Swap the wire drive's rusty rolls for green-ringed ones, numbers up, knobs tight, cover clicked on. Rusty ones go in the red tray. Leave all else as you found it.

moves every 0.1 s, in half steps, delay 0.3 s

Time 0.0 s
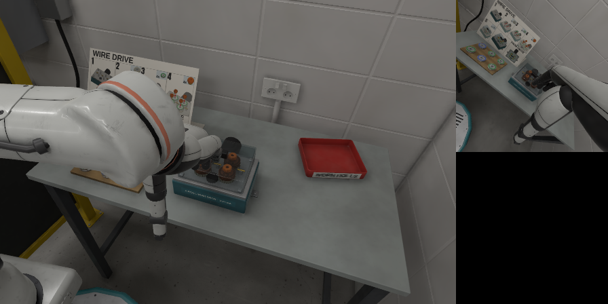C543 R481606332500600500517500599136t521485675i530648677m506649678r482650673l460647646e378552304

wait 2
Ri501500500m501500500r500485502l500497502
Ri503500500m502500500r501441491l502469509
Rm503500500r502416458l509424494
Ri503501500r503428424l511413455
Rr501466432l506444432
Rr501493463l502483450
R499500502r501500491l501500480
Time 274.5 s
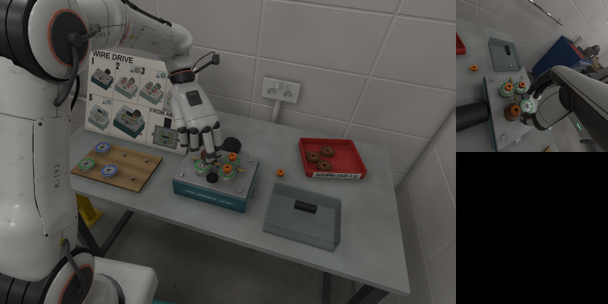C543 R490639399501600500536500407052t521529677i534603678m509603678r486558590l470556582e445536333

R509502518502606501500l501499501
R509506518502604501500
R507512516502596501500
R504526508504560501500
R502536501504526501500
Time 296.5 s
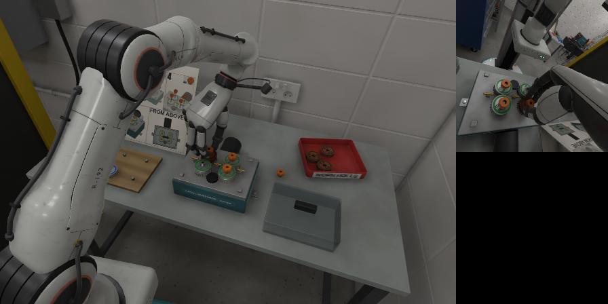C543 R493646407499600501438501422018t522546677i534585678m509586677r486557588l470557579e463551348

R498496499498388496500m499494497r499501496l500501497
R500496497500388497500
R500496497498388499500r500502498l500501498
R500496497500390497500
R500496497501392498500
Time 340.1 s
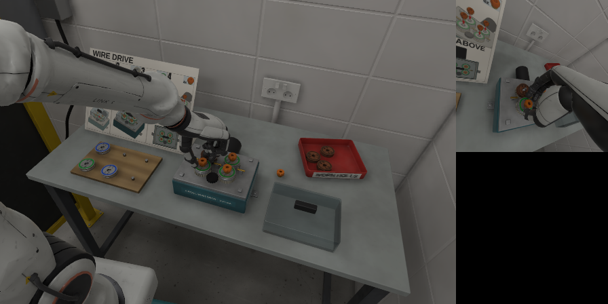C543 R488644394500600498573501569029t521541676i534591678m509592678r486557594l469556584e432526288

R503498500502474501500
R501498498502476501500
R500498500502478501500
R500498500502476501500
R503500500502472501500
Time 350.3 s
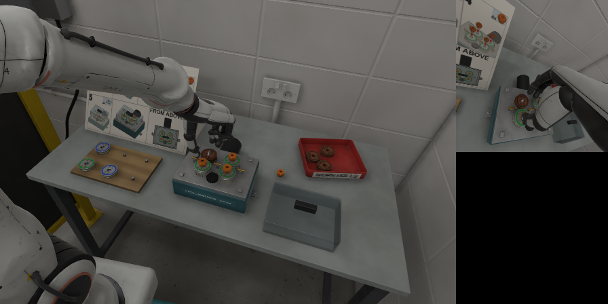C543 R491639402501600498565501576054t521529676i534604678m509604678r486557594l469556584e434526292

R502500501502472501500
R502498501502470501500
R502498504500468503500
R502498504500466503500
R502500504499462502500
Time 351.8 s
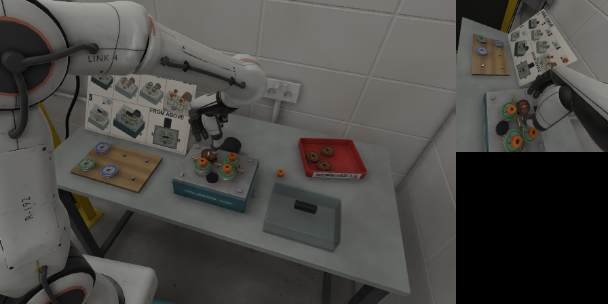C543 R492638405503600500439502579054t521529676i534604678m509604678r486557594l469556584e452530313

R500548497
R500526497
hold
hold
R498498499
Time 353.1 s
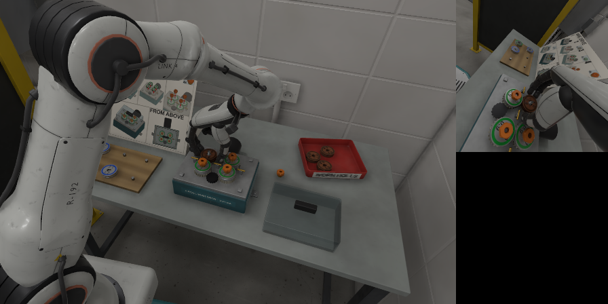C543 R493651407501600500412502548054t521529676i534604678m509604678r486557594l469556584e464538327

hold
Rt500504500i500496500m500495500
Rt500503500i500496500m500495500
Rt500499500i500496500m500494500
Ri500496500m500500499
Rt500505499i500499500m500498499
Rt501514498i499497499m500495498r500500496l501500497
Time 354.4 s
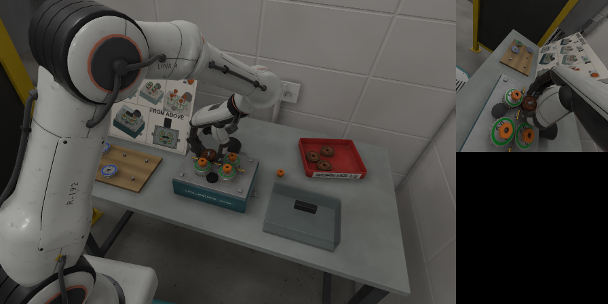C543 R493651407501600500412502548042t522535676i534598678m509598678r486557590l470557581e464538327

R543450504500518500500
R584466512500536500500r500501496l500501497
R615484515500550500500
R627494517500554500500m499489496r500501497l500501497
R631498518501556498500
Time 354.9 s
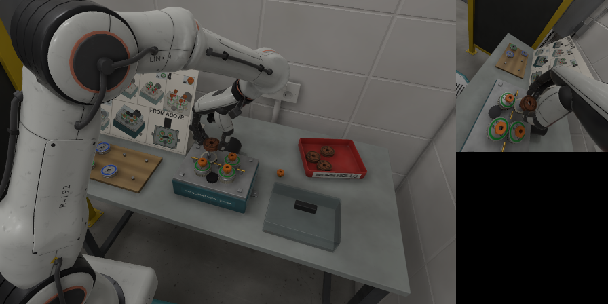C543 R497638407501600500415501553042t521535677i534598678m509597678r486558584l469558576e462536324

R632498519501558496500r499502498
R631496518501558496500
R629496516502558494500
R631498518502558494500
R630496519504556495500
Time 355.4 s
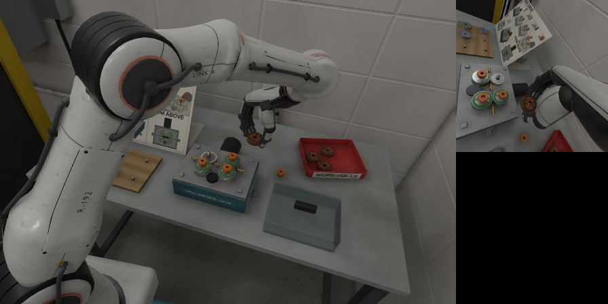C543 R531636412499600498452501588041t521535677i534598678m509597678r486559580l469559572e475542326

R631496520502556494500
R632496519502558494500
R630500519502558494500
R625506518502554491500
R618518517502550491500
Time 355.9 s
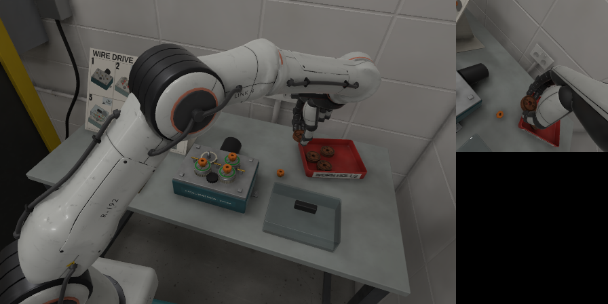C543 R567636417498600498505502600041t521535677i534598678m509597678r486560580l469559572e488553329

R607534516502546494500
R582556514502536494500
R550578508501522493500
R522580505501510493500
R507568504
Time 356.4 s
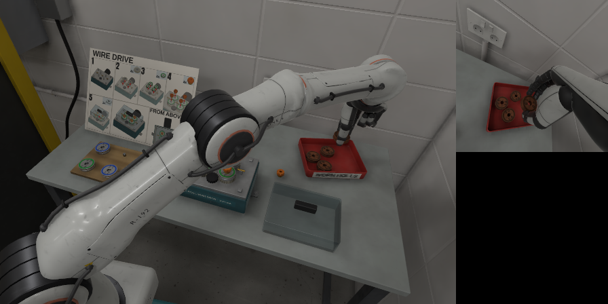C543 R601641421498600499552502586041t521535677i534598678m509597678r486560580l469559572e502574336

R500544500
R497516500
R497498500
hold
hold
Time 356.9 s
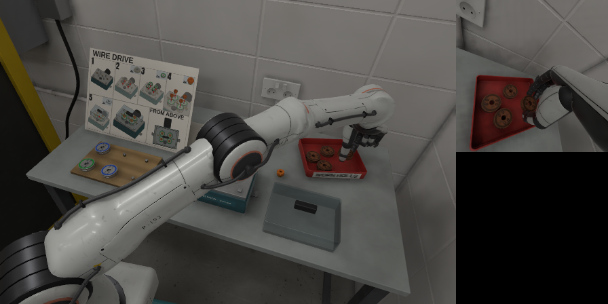C543 R608660423500600499561501580041t521535677i534598678m509597678r486560580l469559572e505584339

R498504499
R498516499
R498528499
R497530500
R498528499
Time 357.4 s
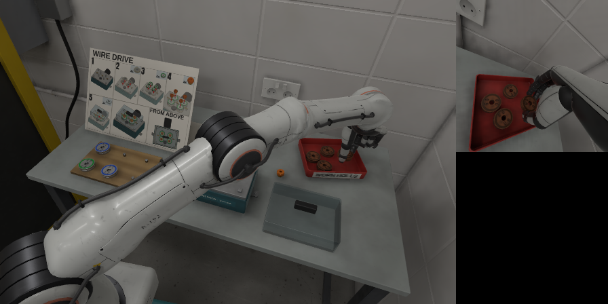C543 R608660423501600500560500580041t521535677i534598678m509597678r486560580l469559572e505584339

R498524499
R498514499
hold
hold
hold
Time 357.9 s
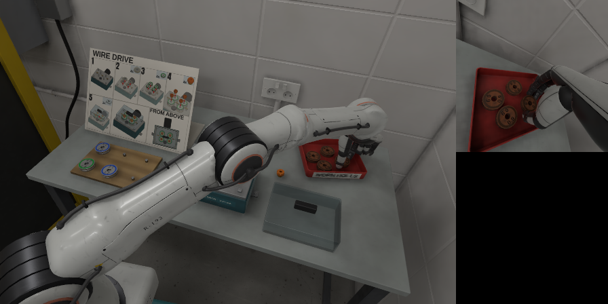C543 R608669423501600499560500580041t521535677i534598678m509597678r486560580l469559572e506587339

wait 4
R497494497
hold
hold
hold
Rt501514497i499494499m500493498
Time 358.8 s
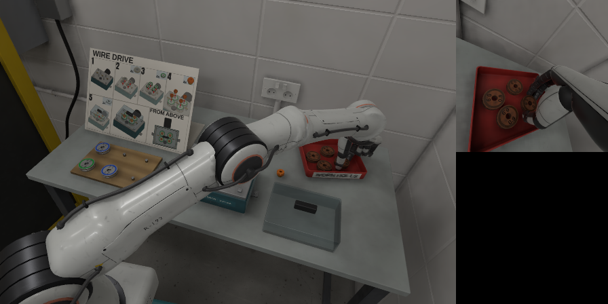C543 R608670423501600499560500580041t521535677i534598678m509597678r486560580l469559572e506587339

Rt500504499i500498499m500498499
Rt500499500i500501500m500501500
R498494499t500499500i500501500m500501500
R498492499t500498500i500502500m500502500
R497488497t500498500i500503500m500502500
R497470497t500494500i500506500m500506500r500499502l500499502
R497444497t500496500r500499505l501497504
R497412500r500499505l502496506
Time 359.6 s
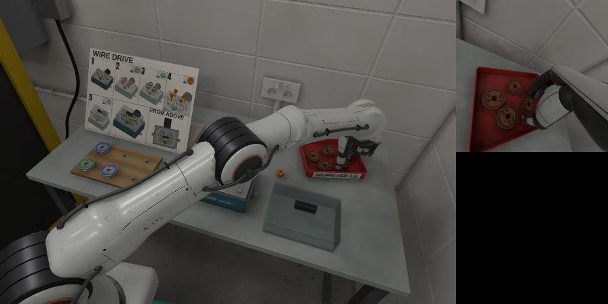C543 R608669423501600500560500580046t521532677i534599678m509599678r486560580l469559572e506587339

R493396499r500498509l501498507
R476394498499498502500
R454406496499494502500r500499506l500500503
R430432494499488502500r500500503l501500502
R414462494499486502500r500500503l501500502
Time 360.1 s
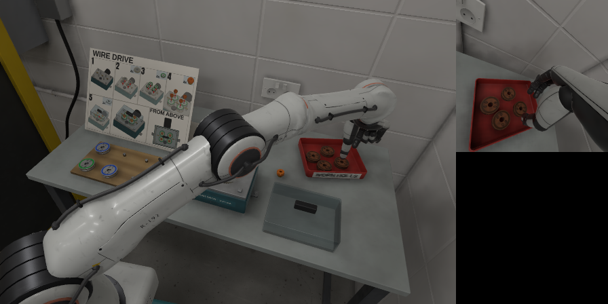C543 R608652423501600500561499580056t521528677i534605678m509605678r486558586l470556578e504581338

R401480494500484503500l501500503
R388488491500482503500
R377494489499480502500
R367498491499478502500
R364498491499478502500
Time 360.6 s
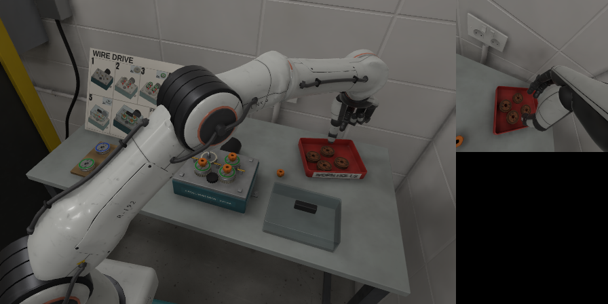C543 R589636422501600500552499585056t521528677i534605678m509605678r486557593l470556583e491559333

R363500490497478503500
R366500490499478504500
R366500490499478504500
R366500490497478503500
R364500491497478503500
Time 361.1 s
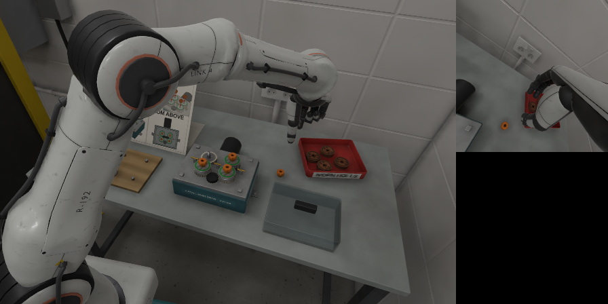C543 R554636420502600500534499594056t521528677i534605678m509605678r486557594l470556584e471540324

R364500491499478504500
R366500490499478504500
R368500490499478504500
R367500491499478504500
R364500491497476503500
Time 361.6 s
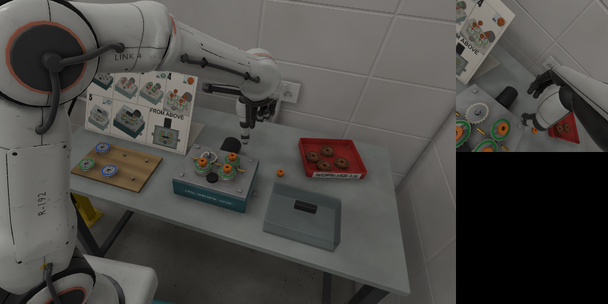C543 R517636418502600500515499599056t521528677i534605678m509605678r486557594l470556584e453530314

R367500491497478503500
R367500491499478504500
R367500491500478503500
R367500491500478503500
R364500491499478504500
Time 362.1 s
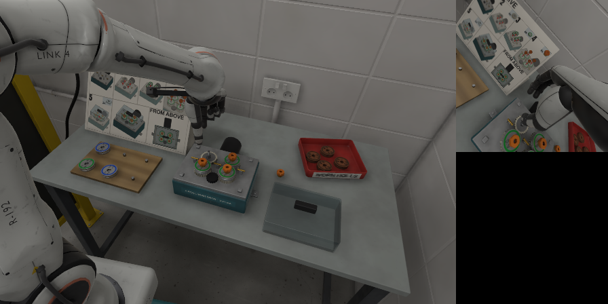C543 R481636416502600500494500600056t521528677i534605678m509605678r486557594l470556584e440527303

R369498492499478504500
R364498491501478506500
R368500490502478504500
R368502490500478503500
R371506492499478504500
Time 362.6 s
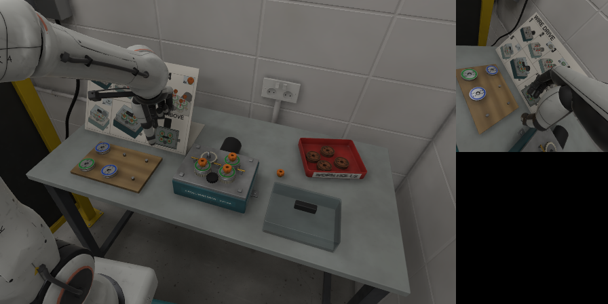C543 R445637414502600500474501597056t521528677i534605678m509605678r486557594l470556584e435526294

R376512493501480506500
R384524492501482506500
R397542493502484504500
R416560495502486504500
R449574496499492504500
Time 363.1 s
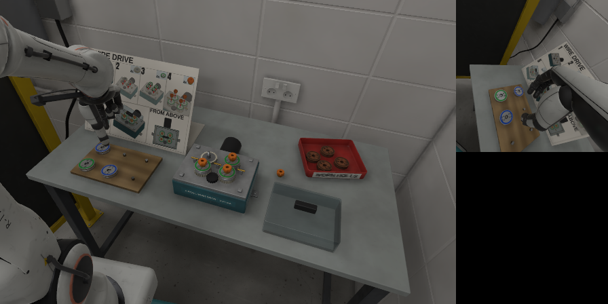C543 R409638412502600500455500589056t521528677i534605678m509605678r486557594l470556584e435526293

R476580498499496504500
R493572499
R501556498
R501530498
hold
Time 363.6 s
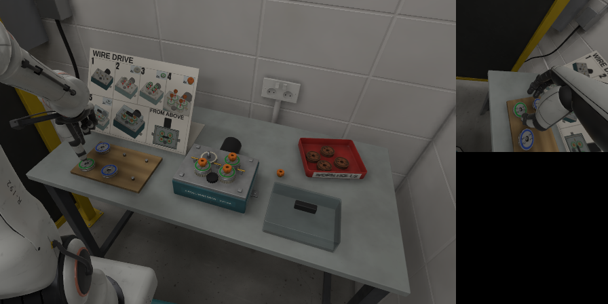C543 R391656411501600500446501584056t521528677i534605678m509605678r486557594l470556584e432527307

R501498498
hold
hold
hold
hold
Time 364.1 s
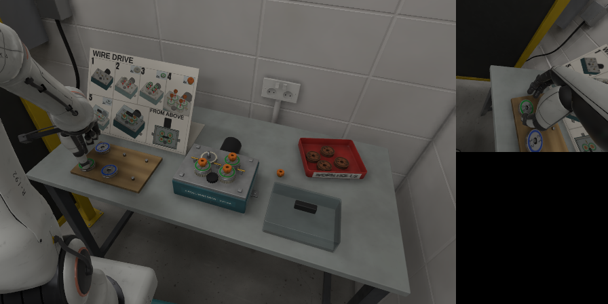C543 R390663410500600500446500584056t521528677i534605678m509605678r486557594l470556584e430528313

R503500500
hold
R503500500
hold
hold
hold
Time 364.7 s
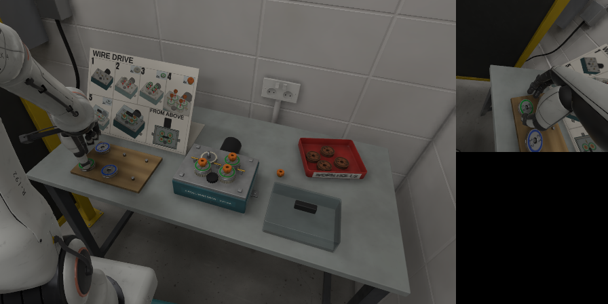C543 R391664411500600500446500584056t521528677i534605678m509605678r486557594l470556584e430528313

hold
R505502497503500500500
R507506495
R507506495
R505508497
R503508497
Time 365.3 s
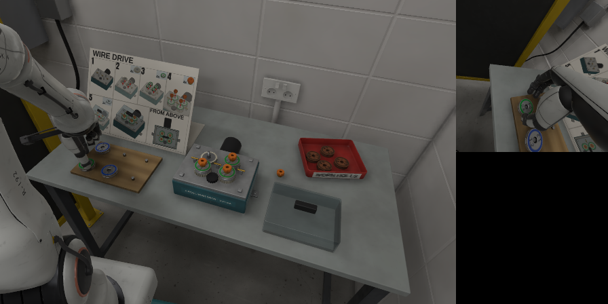C543 R391664410500600501446499584056t521528677i534605678m509605678r486557594l470556584e430528313

R501508498
R501508498
R501508498
R501508498
R501508498
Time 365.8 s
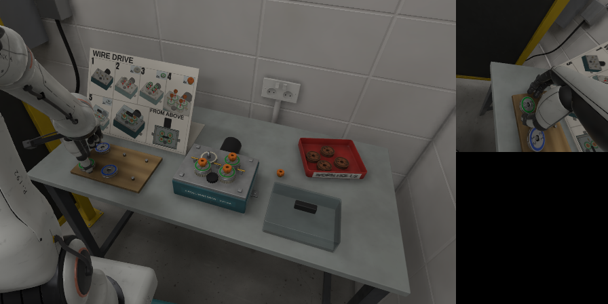C543 R392667410500600501446499584056t521528677i534605678m509605678r486557594l470556584e430529314

R501508498
R501498498
hold
hold
Rt501500500
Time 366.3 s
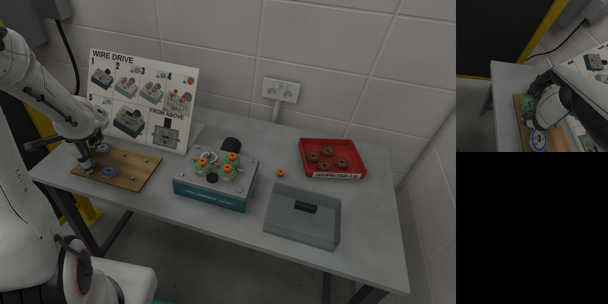C543 R392668410500600501446499584056t521528676i534605678m509605678r486557594l470556584e430529316

hold
hold
Rt500504500i500496500m500495500
Rt500505500i500495500m500494500
hold
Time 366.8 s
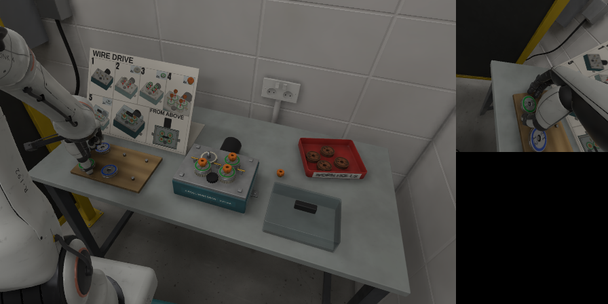C543 R392668410500600501446499584056t521528677i534605678m509605678r486557594l470556584e430529316

Rt500505500i500495500m500494500
Rt500505500i500495500m500494500
Ri500495500m500499500
Rt500501500i500495500
Rt501505499i499499500m500497499
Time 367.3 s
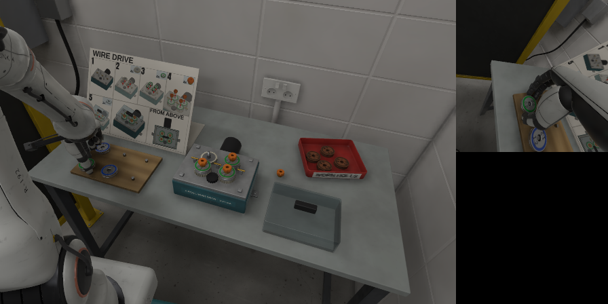C543 R392668410500600501446499584047t521531677i534599678m509598678r486557594l470556584e430529316

Rt501513498i499496499m500492498r500501497l500500498
Rt502520496i498493498m500489497r500500496l501500496
R503490500t502523495i499491497r500500496
R503466500i499490498m500489497r500500496l501501496
R500442500m500489496r500500496l501501496
R501428498r500501496
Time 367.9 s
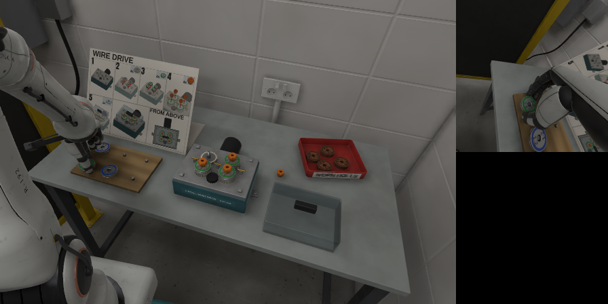C543 R392668410500600501446499584042t521532677i534596678m509596678r486557591l470556582e430529316

R504426498t501521495r500501496l500501497
R520424498499498502500r500501496l500501497
R551418498497494500500
R582422498498488499500r500501496l500501497
R608442498498484499500
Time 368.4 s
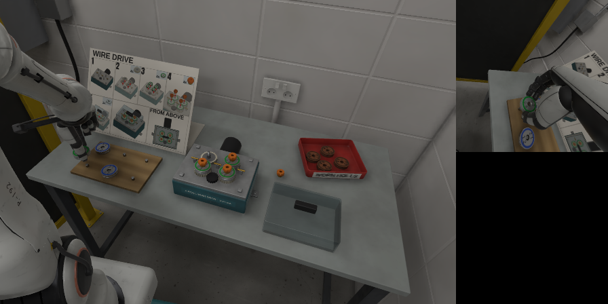C543 R392652410499600502446498584041t522533677i534596678m509596678r486558585l470557576e432527305

R628464497497482500500
R635482497497482500500r499502498l500501499
R636494496498480499500
R639498496497480497500
R642498495497480497500
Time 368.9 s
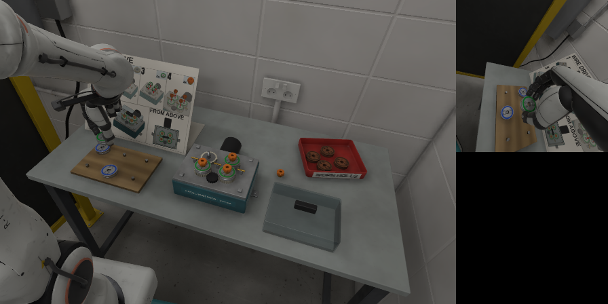C543 R419637409499600502435498576041t522533677i534596678m509596678r486559581l469559573e435526294

R643500497497480497500
R642500495497480497500
R640500497497480497500
R638500497497480497500
R632504495497482497500
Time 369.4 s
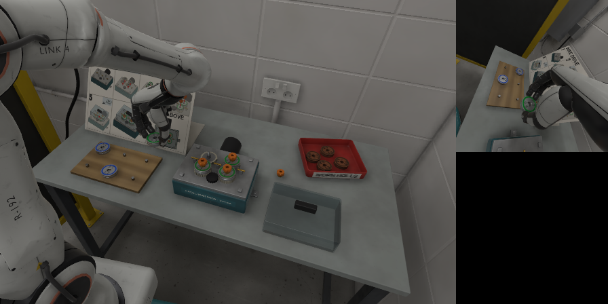C543 R456636408499600502422497562041t522533677i534596678m509596678r486560579l469560572e441527307

R613514495497484497500
R571530496497490497500
R534536497
R510520498
hold
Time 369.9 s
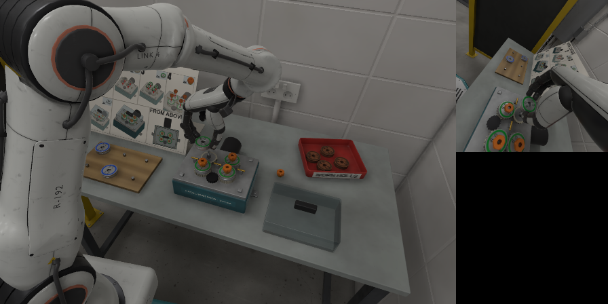C543 R490638407498600501413498548041t522533677i534596678m509596678r486560579l469560572e459534322

hold
hold
hold
hold
hold
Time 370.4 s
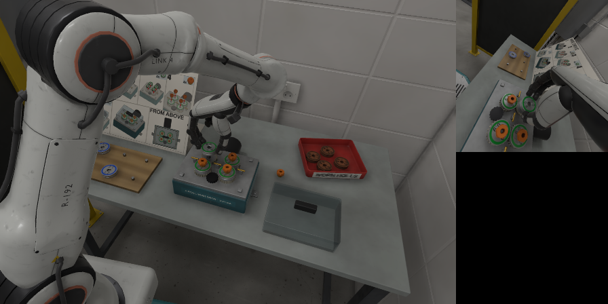C543 R493642406500600500412499548041t522533677i534596678m509596678r486560579l469560572e462536325

hold
R498498499
R497502500502498501500t500521495r500501500
R496506499
R498508499
R498508499
R498510499
R500510497
R500508497
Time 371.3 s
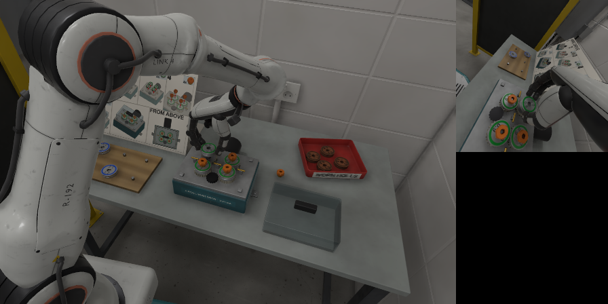C543 R492644407499600501412499547041t521533677i534596678m509596678r486561580l469560572e463537325

R500508497
R498508499
R498508499
R498508499
R500508497
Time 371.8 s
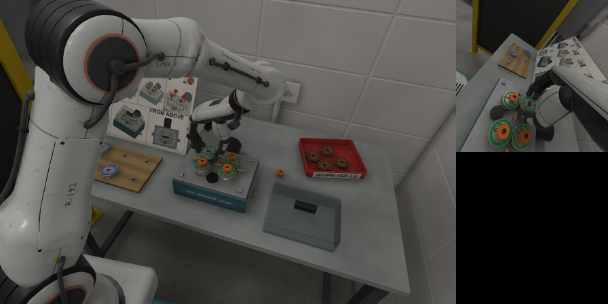C543 R492647407499600501412499547041t521533677i534596678m509596678r486561580l469560572e464537326

R500508497
R498506499
hold
hold
R498498499
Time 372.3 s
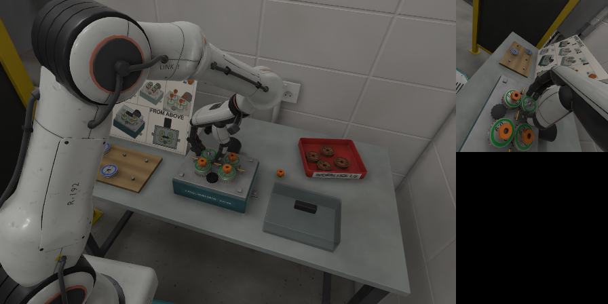C543 R492650407499600501412499547041t521533677i534596678m509596678r486561580l469560572e464538327

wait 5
Rt500512498i499495499m500494498
Rt500501500i500499500m500499500
R500496497t500499500i500501500m500501500
Rt500499500i500502500m500502500
R500496497t500499500i500502500m500502500
R498492499t500498500i500503500m500502500
R498476499t500496500i500506500m500506500r500498503l500499502
R503460500i500505500r500499505l501497507
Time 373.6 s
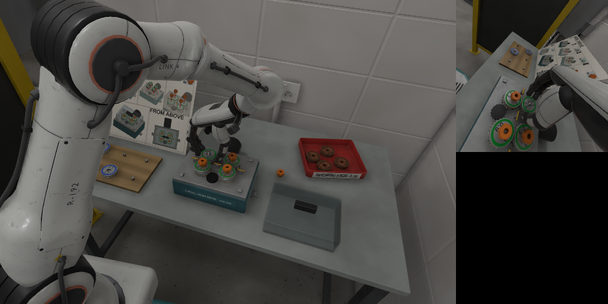C543 R492650407499600501412499547046t521530677i534598678m509598678r486561580l469560572e464538327

R524452499t501500500r500496507l500498505
R552454499499500502500t501502500m500501500r500498508l501498507
R590472502r500500505l501499506
R618490502r500500506
R632500503r500500503
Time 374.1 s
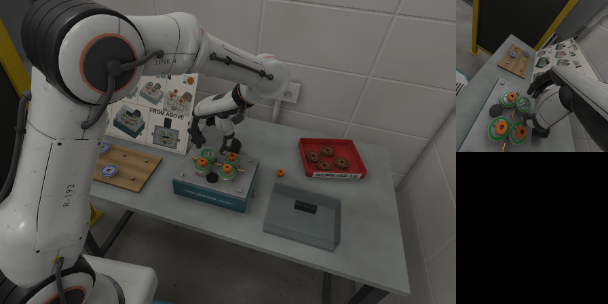C543 R496641407499600501412499547055t521528677i534604679m509604679r486558586l469557578e463537325

R632504503500498500500r500500503l500500502
R624508501r500500502
R617514500500498500500
R601530501
R590548502500500500500
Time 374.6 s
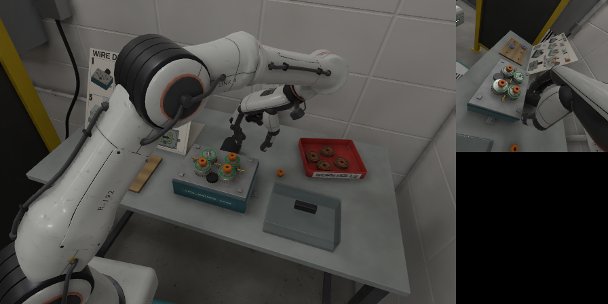C543 R529638408497600501411497546053t521529677i534604679m509604679r486557593l469556584e482550333

R561568501502500501500
R531586500503500500500
R510588498503500500500
R501572498
R498548499
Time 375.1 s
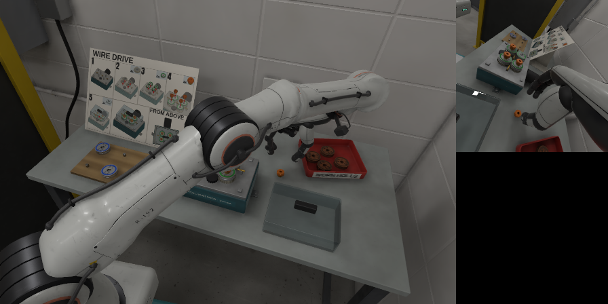C543 R552651408494600502411494546053t521529677i534604679m509604679r486557594l469556585e501577339

hold
R498500499
hold
Rt500501500i499498500m500498500
R498506499t500507500i499493500m500494500
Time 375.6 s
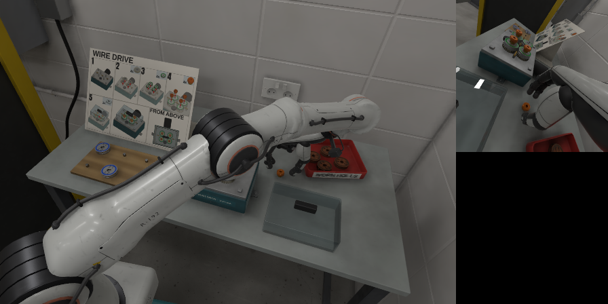C543 R552664408494600502411494546053t521529677i534604679m509604679r486557594l469556585e504583340

R500520500t500511500
R500528503t500505500i500493500m500494500
R499528502t500504500i500494500m500494500
R498518499t500501499i500497499m500497499
Rt500509498i500495498m500495498r500500497l501500498
R498502499t499500500i500499500m500498500r499500500l501500500
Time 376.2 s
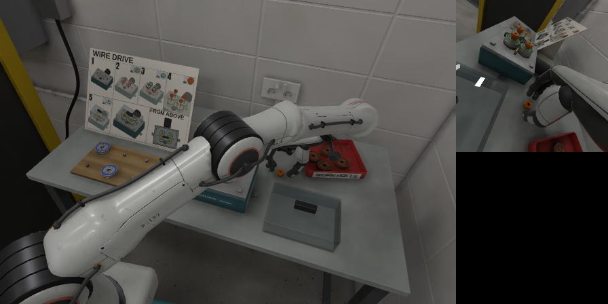C543 R553668409494600502411494546038t522538677i533597679m509598679r486557594l469556585e504585341

Rt500506499i500496500m500495499r500500498l501500498
Rt501510498i499493499m499494498r500500496l500500496
Rt500507498i499494498m500495498l501500496
Rt500507498i500495499m500496499r500500496l501501496
Rt500506499i500495499r500500496l501501497
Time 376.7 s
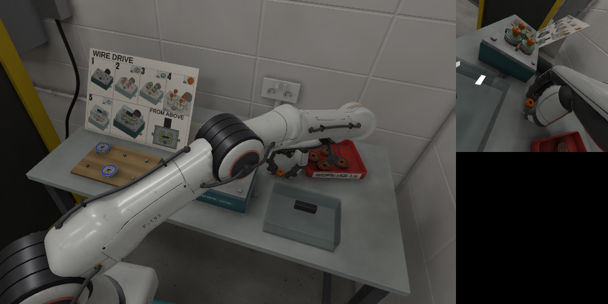C543 R553671409495600502411494546028t522542676i533591678m509592678r486557593l470556584e505586341

Rr500501496l501501497
R497478497t501507499i499495499m500496500r500501496l500501497
R497450497t501508498i499494499m500496499r500501496l500501497
R498416499t501509498m500495499r499501496l500501497
R498396499i499493499l500501497
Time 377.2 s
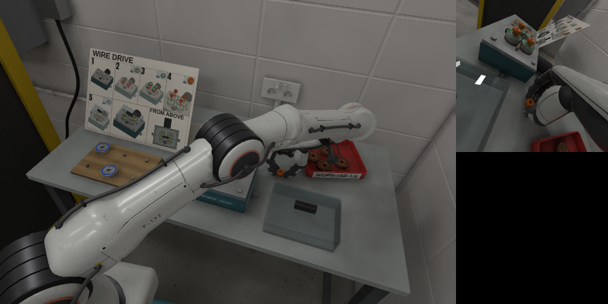C543 R553671409494600503411494546019t522547675i534587677m509587676r486557586l470557578e505586341

R480394496500496500500r499502498
R451406496500492500500t501511497i499493498m499495498r500502498l500501498
R422428497499488502500
R400454495499484502500r500502499
R389478493499480502500
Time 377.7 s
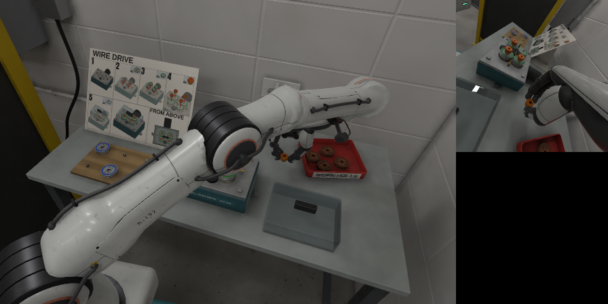C543 R552650408495600503411494545018t522546676i534586678m509586677r486559581l469559573e501577339

R384490492499480502500
R383496494497480503500
R383496494497480503500
R383498494497480503500
R386498494499480502500
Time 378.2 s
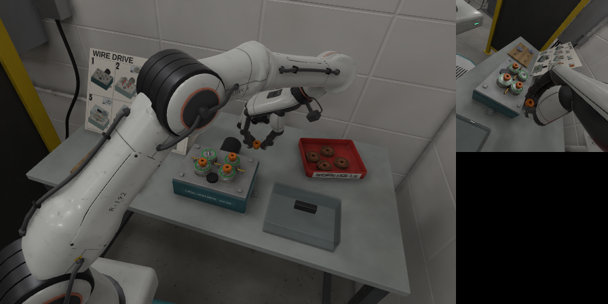C543 R526639408496600503405495530018t522546676i534585678m508585677r486561580l469559572e485554336

R407508493500484503500
R440520494499490504500
R470522496
hold
hold
